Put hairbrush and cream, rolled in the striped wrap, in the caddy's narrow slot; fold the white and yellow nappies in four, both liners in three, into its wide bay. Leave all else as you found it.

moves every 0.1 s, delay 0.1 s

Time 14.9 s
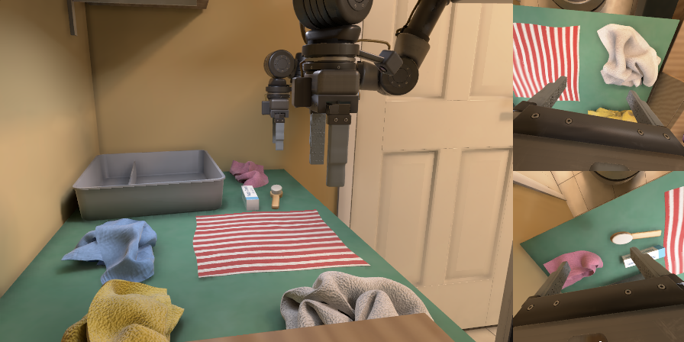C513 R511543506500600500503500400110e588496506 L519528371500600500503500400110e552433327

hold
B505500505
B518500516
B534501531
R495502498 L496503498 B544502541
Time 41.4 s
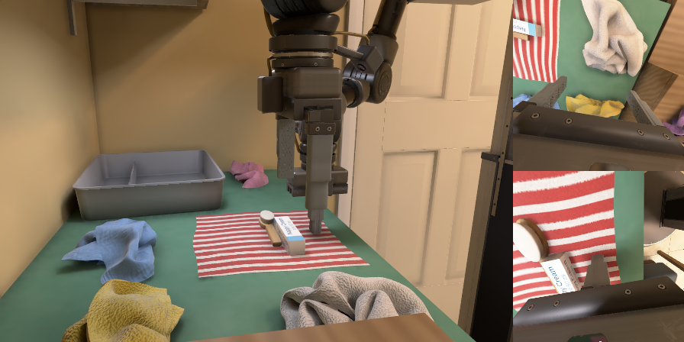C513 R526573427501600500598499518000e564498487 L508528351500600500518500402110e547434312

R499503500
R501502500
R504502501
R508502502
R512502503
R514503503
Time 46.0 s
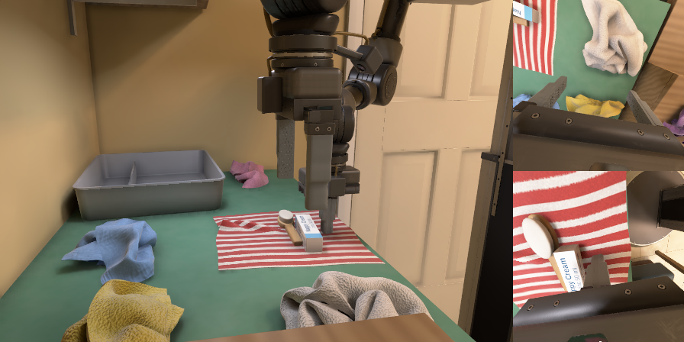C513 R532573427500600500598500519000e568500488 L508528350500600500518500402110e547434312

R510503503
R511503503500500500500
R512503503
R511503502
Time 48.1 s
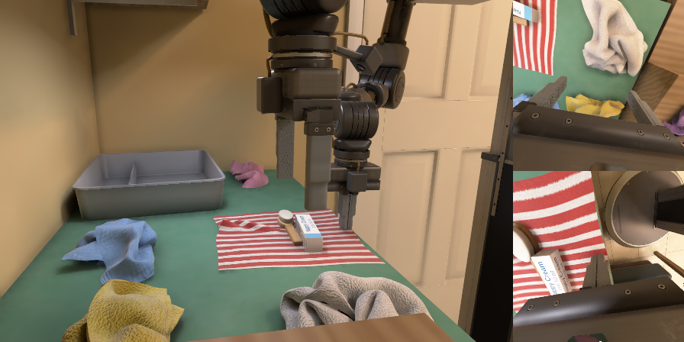C513 R542571429496600500598504519007e576503494 L508528350500600500518500402110e547434312

R501498501497500516517
R502500501497500517500
R503500501497500517507
R504502501497500516500
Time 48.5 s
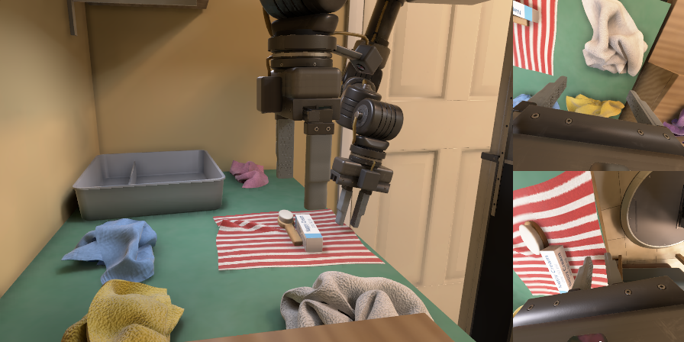C513 R543570429472596496594528517030e560498506 L508528351500600500518500402110e547434312

R504505501497499516507
R503507502497499516500
R502508502497499517507
R502508502497500517500
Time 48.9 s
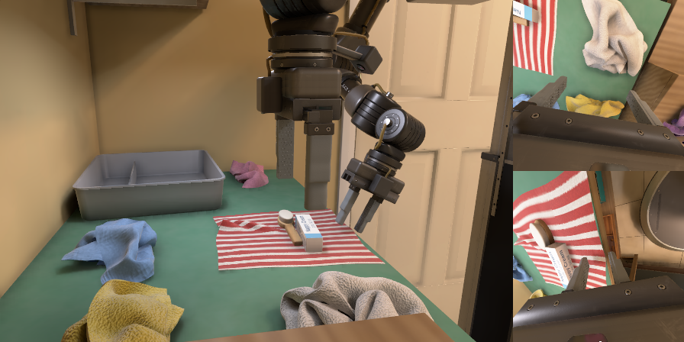C513 R543572429454589492587546516043e547493502 L508528350500600500518500402110e547434312

R503508501497500517506
R503508501497500516500
R503508501498499515500
R501508501499499510500
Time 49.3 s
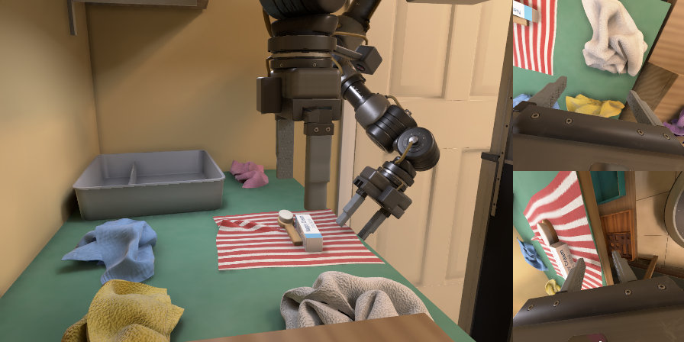C513 R544575430434574488573567514050e541487484 L508528350500600500518500402110e547434312

R501509501
hold
hold
hold
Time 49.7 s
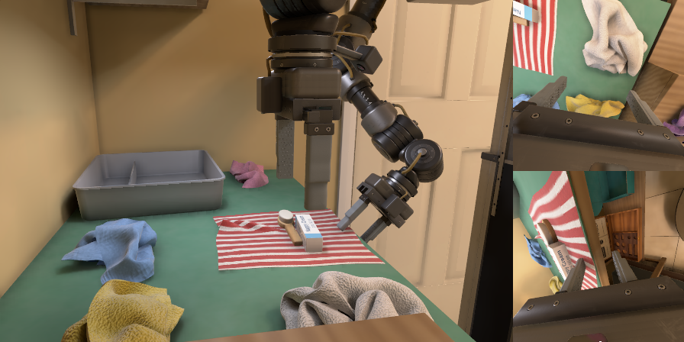C513 R544577430431571487570570514050e544488481 L508528350500600500518500402110e547434312

hold
R500501500
hold
R501502500
hold
hold
R500501500500500499500
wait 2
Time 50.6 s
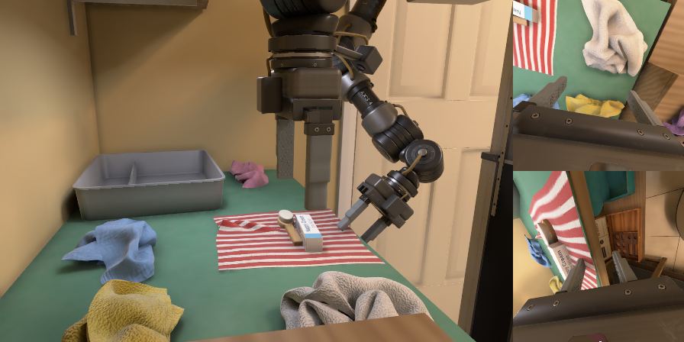C513 R544577430431571487570571513050e544488481 L508528350500600500518500402110e547434312

R500502500
hold
R502502501
R503501501
R505501501
R507502501
R508502502
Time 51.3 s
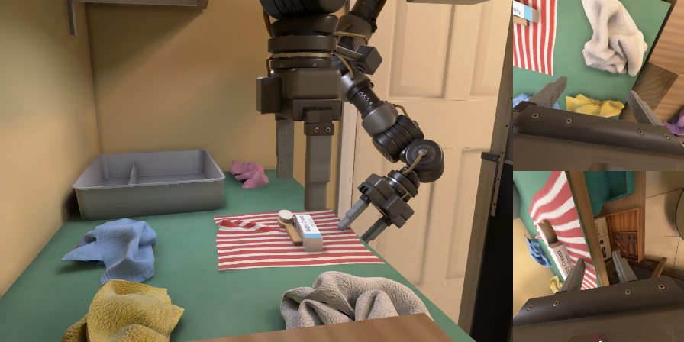C513 R545577430431571487570571513051e544488481 L508529350500600500518500402110e547434312

R509501502
R509501502
R508502501
R508502501
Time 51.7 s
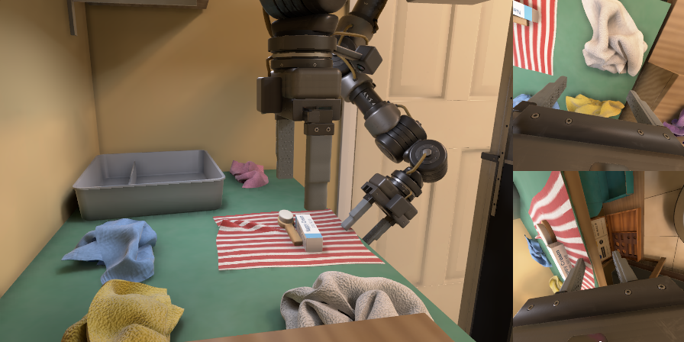C513 R547577431430571487570571513051e545489480 L508528350500600500518500402110e547434312

R509501501
R508501501
hold
hold
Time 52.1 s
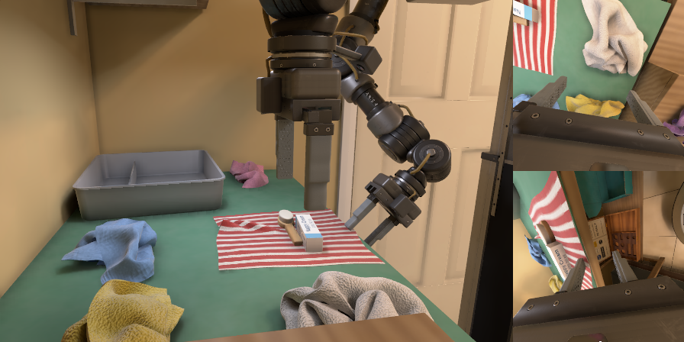C513 R549577431430571487570571513051e545489480 L508528350500600500518500402110e547434312

hold
R502498500500500500495
R502496500500500499484
R500494499
R500494499500499498486
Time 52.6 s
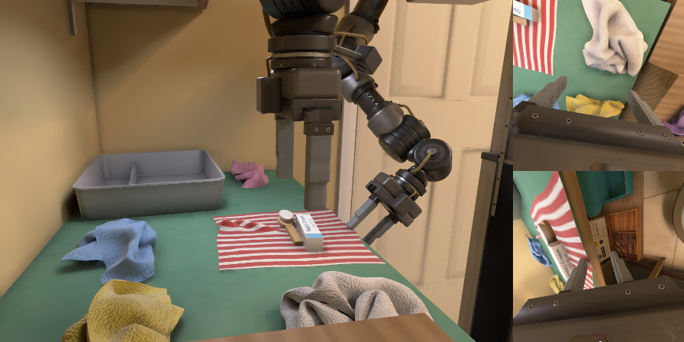C513 R548576431430571487569571513035e544488480 L508528350500600500518500402110e547434312

R494492498
R492491498500500499495
R492492498
R494492498500500500500
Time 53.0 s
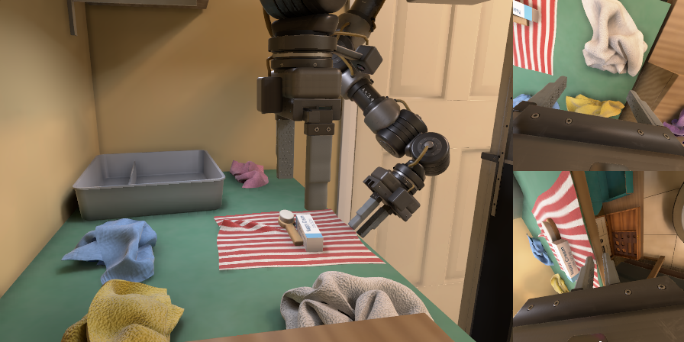C513 R547574430431571487570570513018e542487481 L508528350500600500518500402110e547434312

R497493499
R498493499
R498495500
R497495500
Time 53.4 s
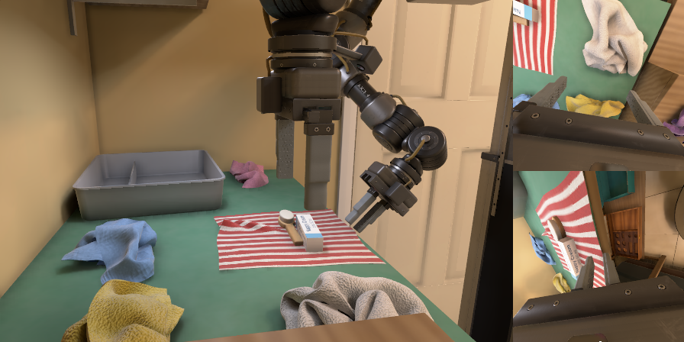C513 R545571430431571487570570513018e540486481 L508528350500600500518500402110e547434312

R496497500
R495498499
R495499499
R496499499
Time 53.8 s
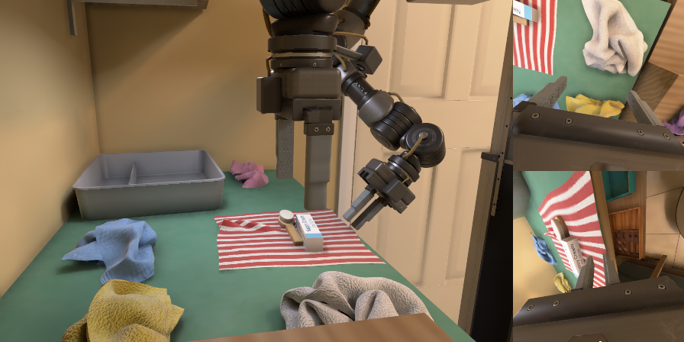C513 R544569429431571487570570513018e539485482 L508528350500600500518500402110e547434312

hold
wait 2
R500499500
L500499500
Re497503501 Le500502499
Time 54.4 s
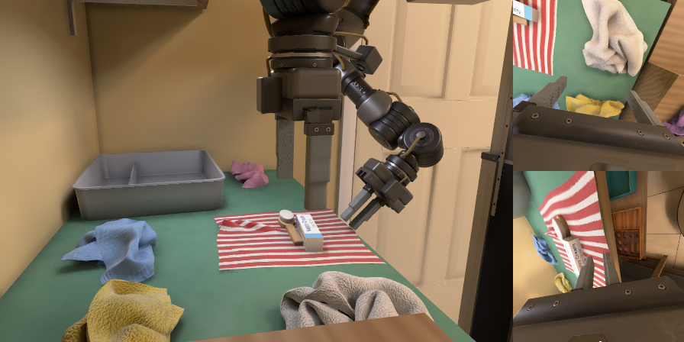C513 R543569429431571487570570513018e538485482 L508528350500600500518500402110e547434312

Re495506501 Le500503498
Re493508501 Le500505497
R500499500e493508501 Le500505497
Re492509501 Le500506497
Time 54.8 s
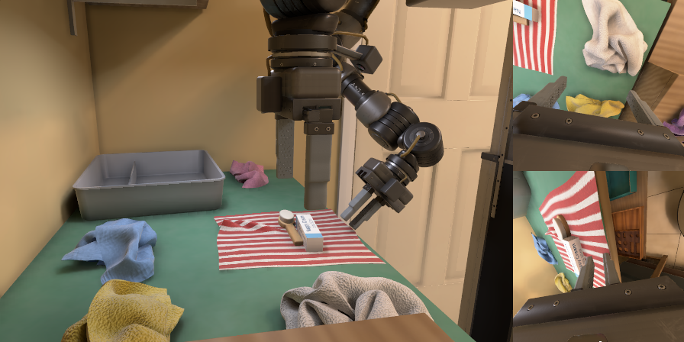C513 R543569429431571487570570513018e536486482 L508528350500600500518500402110e547435312

Re491511502 Le500507497
Re490512502 Le500508497
Re491514501 L500499500e500509497
Re490514501 Le500509497
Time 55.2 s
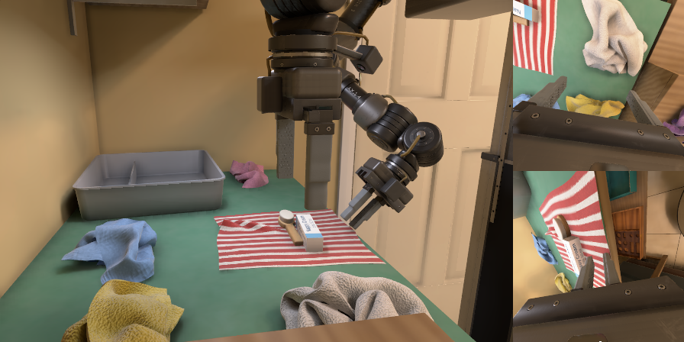C513 R543569429431571487570570513018e533490483 L508528350500600500518500402110e547437311

Re490515501 Le500509497
Re491516502 Le500509497
Re491516501 Le500510497
Re492516501 Le500510498
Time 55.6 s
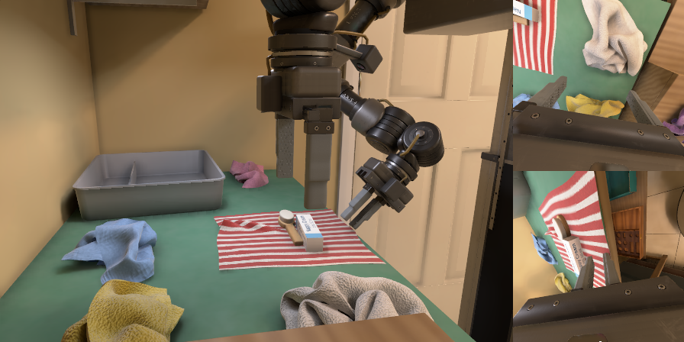C513 R543569429431572487570570513018e530496484 L508528350500600500518500402110e547441309

Re492516501 Le500510498
Re493516501 Le500509498
Re493516501 Le500509498
Re494517501 Le500507499
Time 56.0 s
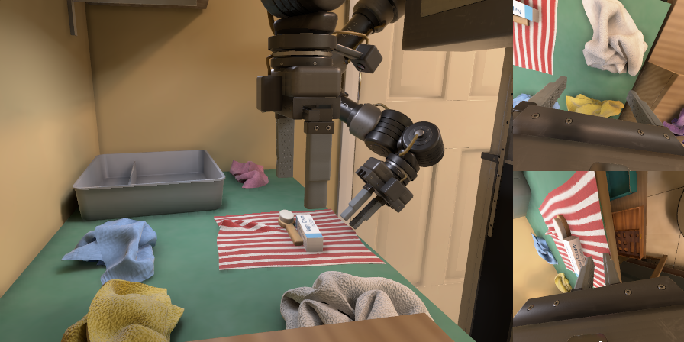C513 R543569429431572487570570513018e526504484 L508528350500600500518500402110e547446308

Re494517501 Le500505499
Re494516500 L500500500e500503499
Re495515500 Le500503500
Re496512500 Le500502500
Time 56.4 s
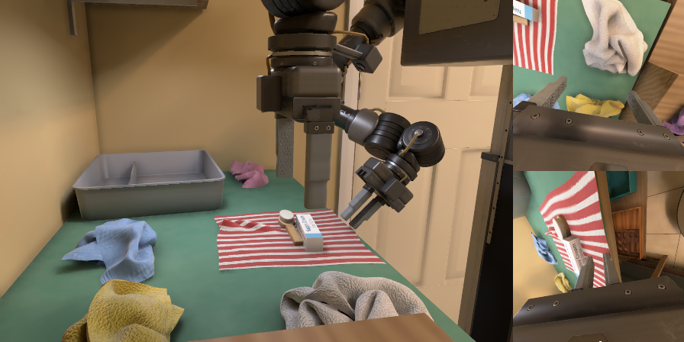C513 R543569429431572487570570513018e524509485 L508528350500600500518500402110e547447308

R500501500e497509500 L500501500e500501500
Re498507499 Le500501500
hold
Re499504500 Le500501500
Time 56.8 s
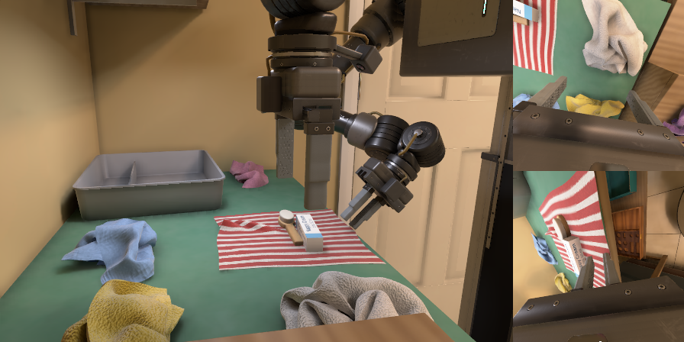C513 R543569429431571487570570513018e523513485 L508528350500600500518500402110e548448308

hold
hold
hold
hold
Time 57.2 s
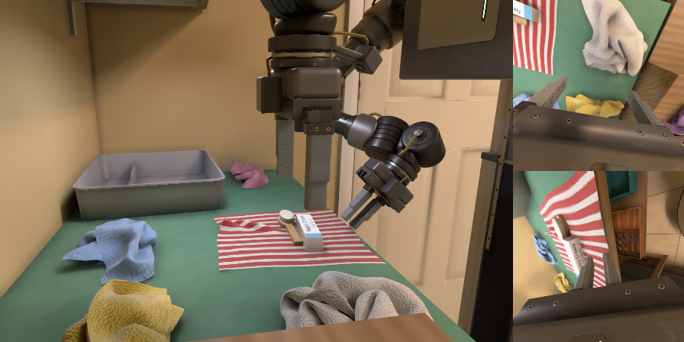C513 R543569429431571487570570513018e523514485 L508528350500600500518500402110e548448308

R500500500 L500499500
R500494500e500494500 L500494500e500493500
R500485500e500485500 L500485500e500485500
R500477501e499477500 L501477500e500477500
R501473501e499475500 L499471501e500474500
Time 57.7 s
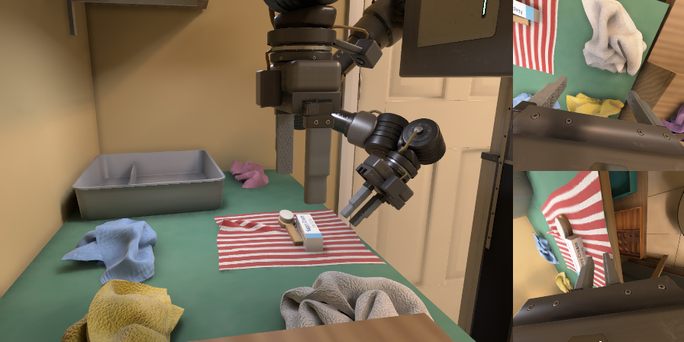C513 R543566429431571487570570513018e523512485 L508526350500600500517500402110e548445308

R500500501 L499500501500500500500
hold
hold
hold
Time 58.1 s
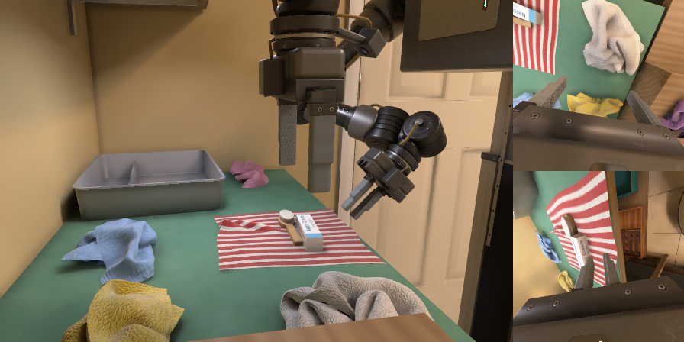C513 R543564429431571487570570513018e522509485 L509524350500600500517500401110e548443308

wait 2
R499500499500499500500
R498499494499497500500
R496498485498492501500
R495496475497487501500e493490497
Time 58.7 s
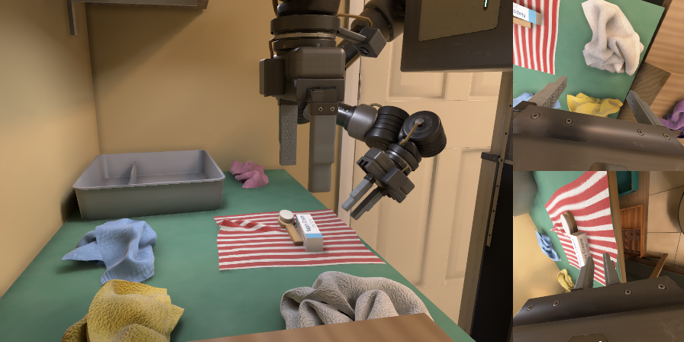C513 R543563428431571485570570514018e522509485 L509524350500600500517500401110e548443308

R495494466496481502500e491487497
R497493460496475501500e488483496 L499500500
R500493456497470501500e485478493
R504493456499466501500e483473492
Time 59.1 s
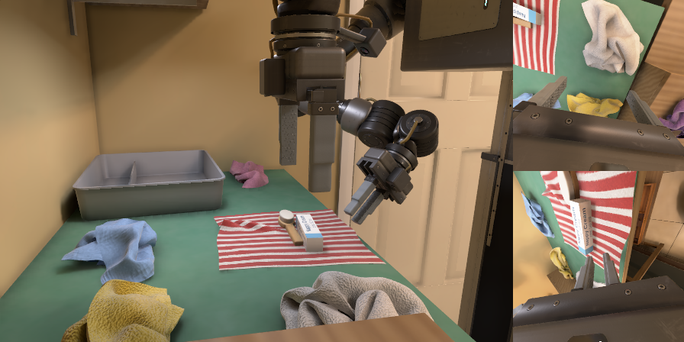C513 R542561414437568463562573529018e519504483 L509524350500600500517500401110e548443308

R509495461503463500500
R512498471507462499500e482467492
R513502482511461498500e483464491
R512505494515462498500e483461489
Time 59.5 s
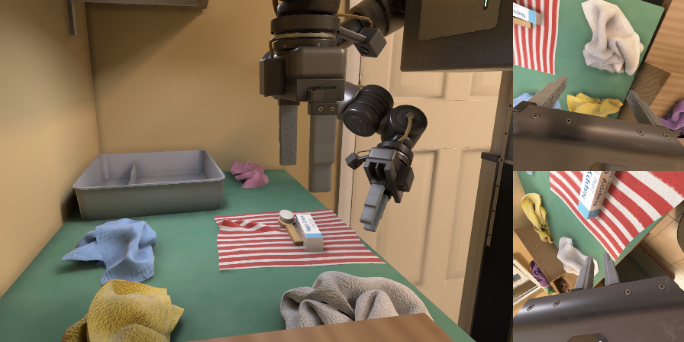C513 R546560400465572440536569562018e511490478 L509524350501600500517500401110e548443308

R509507508520465497500
R503507522523468497500
R497505533526473497500e489464492
R491502540527477498500e491465492
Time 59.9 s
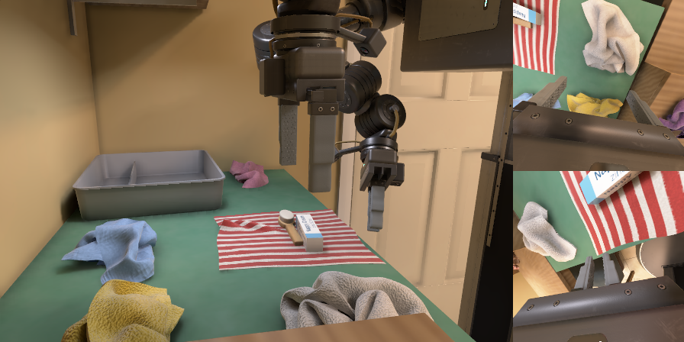C513 R548562405489586451508550586018e507480475 L509524350501600500517500401110e548443308

R487497544527482498500e494467491
R484493544525486498500e495469493
R484490540523490499500e497474492
R486489534519493499500e499481494
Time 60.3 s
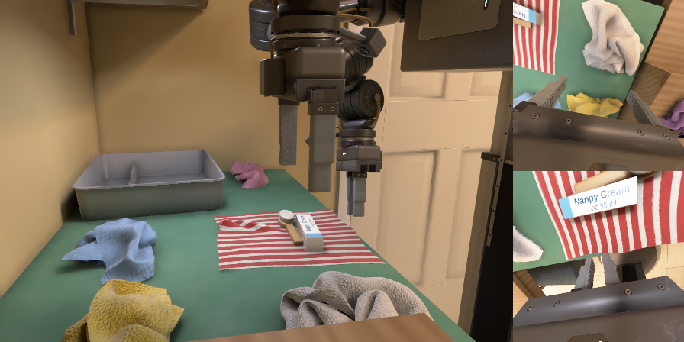C513 R543561421499598481487518597018e504467473 L509524350500600500517500401110e548443308

R489490526515496500500e499486495
R492493517510498500500
R496496508
hold
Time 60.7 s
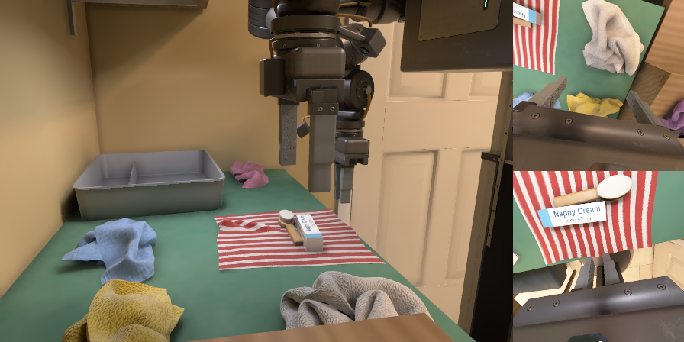C513 R539557430500600499482501598018e504461471 L509524350500600500517500401110e548443308

hold
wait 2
R499503500500500500510 L504503500
R499506500500499500530 L509506500e504497496
R500509501 L517510500e506495495
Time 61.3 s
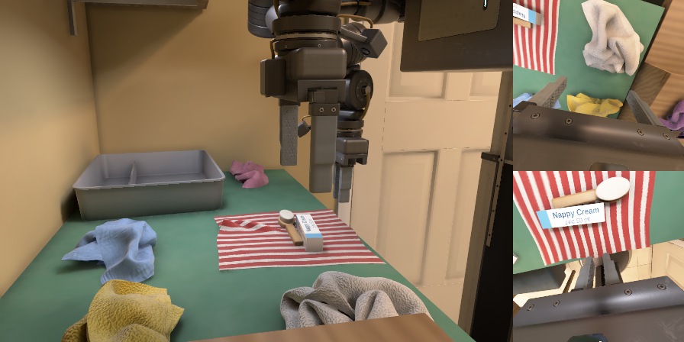C513 R539558430500600500482500598018e504461471 L510525350501600500517500402110e548443307

R501511501501500500540 L521512500e507494494
R501513501501500500534 L525514500e509496491
R500513500500500500529 L525514499e509496492
R500513499 L525514499500499500500e508496493
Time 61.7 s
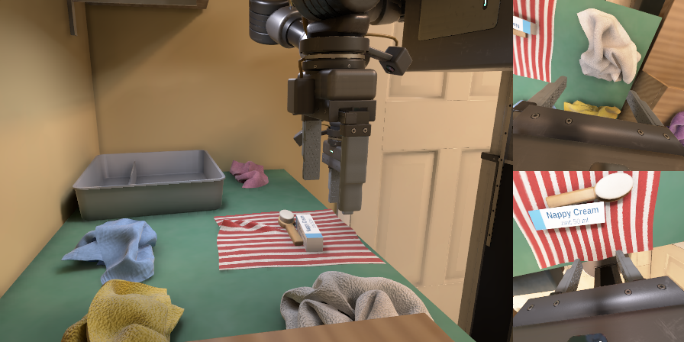C513 R539562431500600501481499598069e504464471 L518529350500600500517500402110e551442305

R499513500 L524514500e506496495
R500513500 L525514500e506500495
R500513501 L525514500
R500512500 L525514500
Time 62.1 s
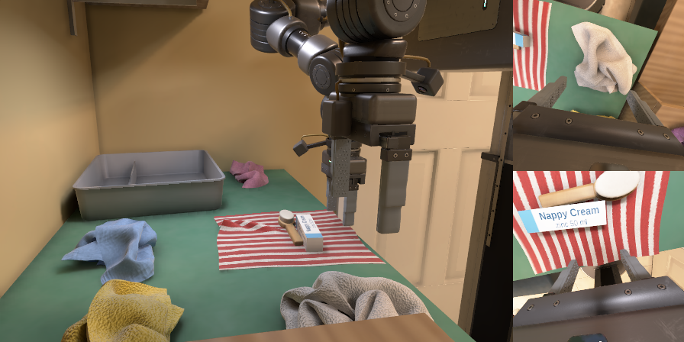C513 R539567431500600500482500598076e505468471 L527535350500600500518500402110e553441303

R500512500 L524514500
R500510500 L520512499
R500508500 L515509500
L508504500
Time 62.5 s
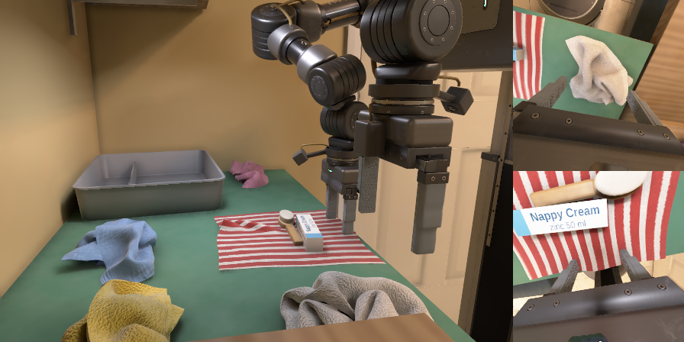C513 R539572431500600500481500598076e506471471 L536540350500600500518500402110e556445300

hold
R500500500
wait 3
R500502500
R500503500
